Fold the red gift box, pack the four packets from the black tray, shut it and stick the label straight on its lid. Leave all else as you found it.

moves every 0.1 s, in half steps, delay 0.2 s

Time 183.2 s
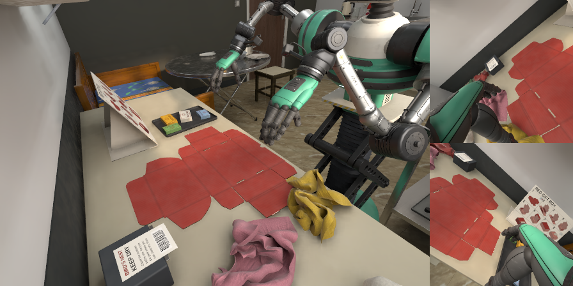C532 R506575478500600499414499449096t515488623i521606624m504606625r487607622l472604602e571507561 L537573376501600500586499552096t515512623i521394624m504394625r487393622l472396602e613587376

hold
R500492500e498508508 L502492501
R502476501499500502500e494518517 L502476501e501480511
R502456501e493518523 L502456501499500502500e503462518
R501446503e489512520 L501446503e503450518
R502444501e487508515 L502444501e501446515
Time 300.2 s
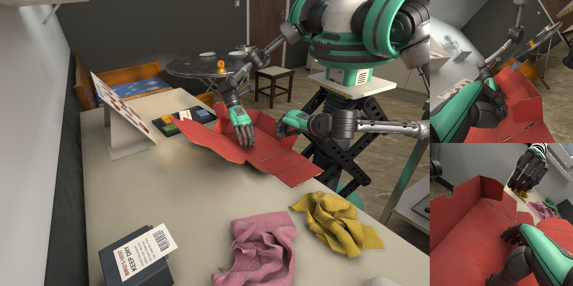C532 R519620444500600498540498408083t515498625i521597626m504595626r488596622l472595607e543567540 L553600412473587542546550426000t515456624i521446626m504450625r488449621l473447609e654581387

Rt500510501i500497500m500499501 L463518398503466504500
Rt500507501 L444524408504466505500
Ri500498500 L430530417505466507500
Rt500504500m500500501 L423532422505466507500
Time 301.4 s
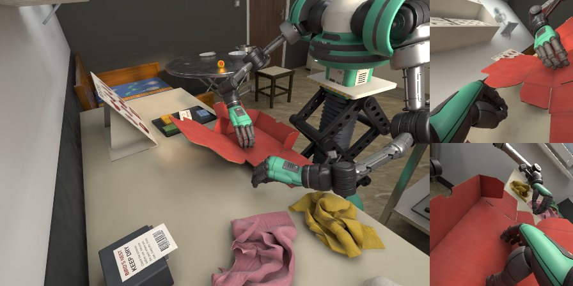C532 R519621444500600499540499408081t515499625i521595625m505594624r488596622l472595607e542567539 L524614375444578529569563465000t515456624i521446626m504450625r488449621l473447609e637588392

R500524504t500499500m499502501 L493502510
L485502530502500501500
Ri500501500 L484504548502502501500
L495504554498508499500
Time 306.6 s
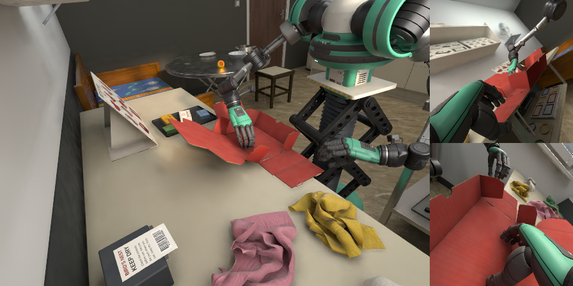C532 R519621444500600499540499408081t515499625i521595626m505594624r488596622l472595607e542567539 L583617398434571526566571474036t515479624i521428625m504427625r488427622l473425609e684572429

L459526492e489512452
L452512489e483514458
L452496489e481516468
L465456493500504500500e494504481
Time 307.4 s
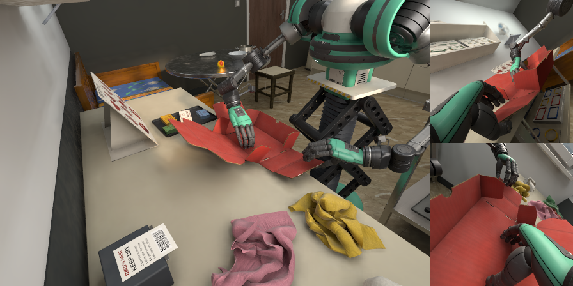C532 R519621444500600499540499408081t515499625i521595626m505594624r488596622l472595607e542567539 L570613396435571529565571471037t515480625i521428625m504427625r488427622l473425609e682574416

L458418548499526497500
R500526504 L452430563496524494500t500497499
L449442573496520491500
L449460582494516490500e460490416
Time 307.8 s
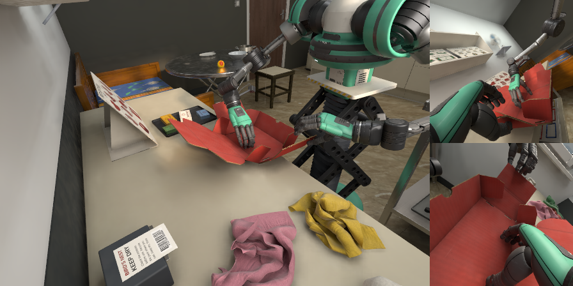C532 R519621444500600499540499408081t515499625i521595626m505594624r488596622l472595607e542567539 L563594405443572539559569459038t515481625i521428625m504427625r488427622l473425609e681571403

L448474588492514489500t500497500
L446490592491512491500t500497500
L450502585493512492500
R500524504 L468506553496506495500
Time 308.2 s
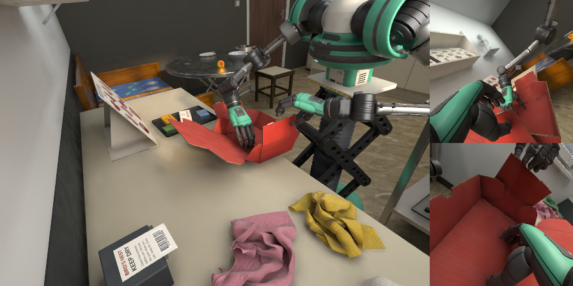C532 R519621444500600499540499408081t515498625i521595626m505594624r488596622l472595607e542567539 L553587423454579541559562448037t515479624i521428625m504427625r488427622l473425609e672569385

L488500514t501501500i500497500m500497500r500497500l500497500
L502474470497498496500t501507500i500491500m500491500r500491500l500493500
L503452441493498492500t501515500i500486500m500487500r500487500l500486500
L492456446481504481500t501521499i500484500m500484500r500485500l500485498
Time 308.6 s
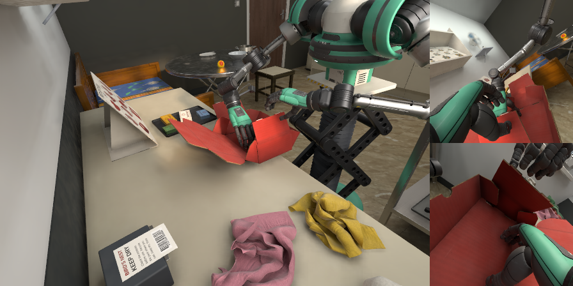C532 R519621444500600499540499408081t515498625i521595626m505594624r488596622l472595607e542567539 L548587431458581540559558444040t514480624i521426625m504425625r488425622l473423609e661569376

L476476468470512471500t501523498i500485500m500486500r500485500l500488497
L466490478467514467500t501518498i500491500m500491500l500493497
R500526504 L469496482470512471500l499495498e403460453
L476496485476510477500t499500500e422498485
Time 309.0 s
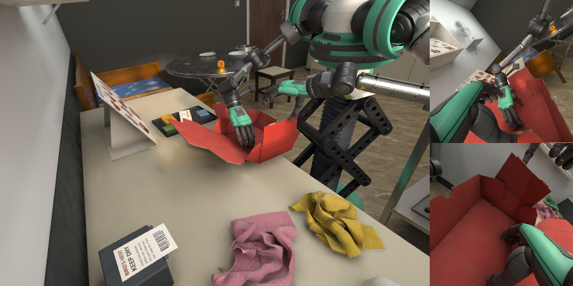C532 R519621444500600499540499408081t515498625i521595626m505594624r488596622l472595607e542567539 L547580422472592528563539433085t516506623i521406626m504406625r488406622l473407608e653559364

L486496493487506486500t499492502
R500524504 Lt499491502
hold
hold
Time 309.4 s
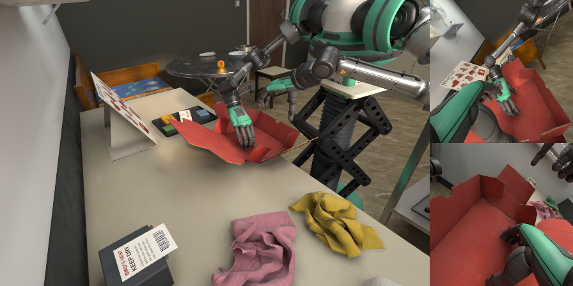C532 R519621444500600499540499408081t515498625i521595626m505594624r488596622l472595607e543566539 L544579419487598515564520425087t515507624i521404626m504404625r488404622l472404607e637555358

R500478504r500501500l500502499 L497500501
R499432506506504501500t500496500i500505500m499506501r500504500l500504498
R495402506504518502500t500492499i500508499m500509500r500507500l500507497
R494412515502534501500t500491499i500508499m500509500r500507500
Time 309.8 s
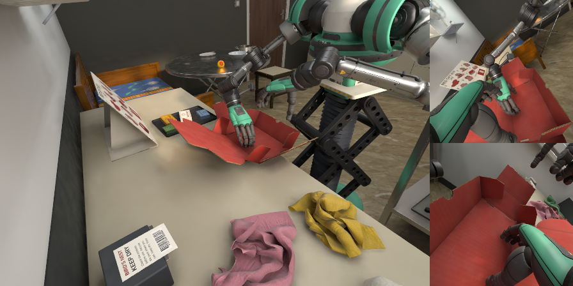C532 R519617444500600501540500408083t515498625i521596626m504596625r488597622l473596607e542566539 L543579419487598516564520426083t515503625i521404626m504404625r488404622l472404607e637555358

R495440522502548501500i500505499m500506500r500506500l499506497
R494466526503556499500
R492482525503558499500
R490486524501560498500
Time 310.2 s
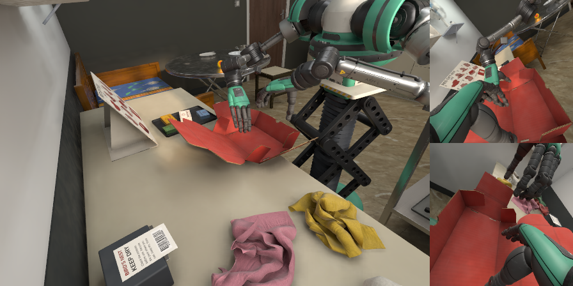C532 R518602447499600502519502402096t515489623i521605624m504605625r487605622l472603603e540561546 L543579419487598516564520426083t515503625i521404626m504404625r488404622l472404607e637555358

R492486525501560498500i500502499
R494484526502558501500e506496528 L498504504498502499500
R493484528502558501500 L481528528492506494500
R491484527503560499500 L462554557482512486500
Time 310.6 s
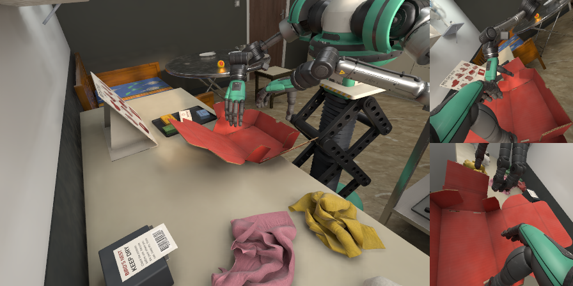C532 R516598453502600503472503404096t515488623i521603625m504606625r487607622l472604602e543561554 L543579419487598516564520425083t515503625i521404626m504404625r488404622l472404607e637555358

R489484526503560499500 L452570572478514486500
R489484526503558499500 L456580568480514487500
R494484526502558501500 L472592546485510490500
R494484524502558501500 L485600524
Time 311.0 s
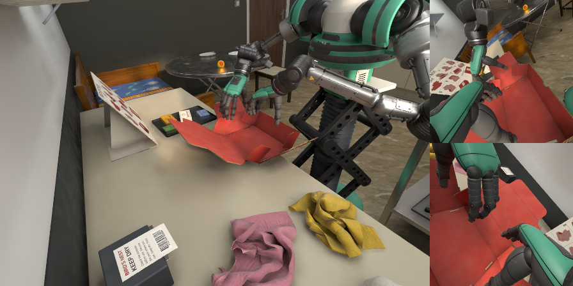C532 R514595459503600504435505425096t515488623i521602626m504606625r487607622l472604602e544561558 L536591430497600505558506419083t515503625i521404626m504404625r488404622l472404607e621565364

R494484524503558499500 L495598509497502501500
R493486523503556499500 L500588500499500502500
R496490516503536499500 L500570500
L500552500
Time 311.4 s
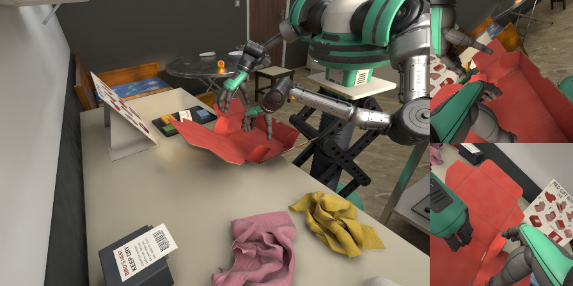C532 R512592464505600503409506458096t515488623i521602626m504606625r487607622l472604602e545563556 L533611435501600499555499417083t515503625i521404626m504404625r488403622l472404607e615572371

L502530501500500500500
hold
hold
hold
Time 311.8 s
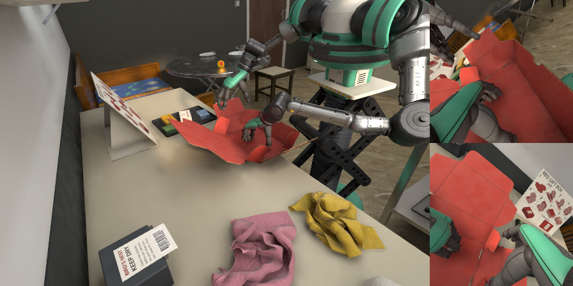C532 R512591466505600503405506468096t515488623i521602626m504606625r487607622l472604602e544564554 L533620435501600499555499417083t515503625i521404626m504404625r488403622l472404607e617574373

hold
hold
R500500500
L502498501
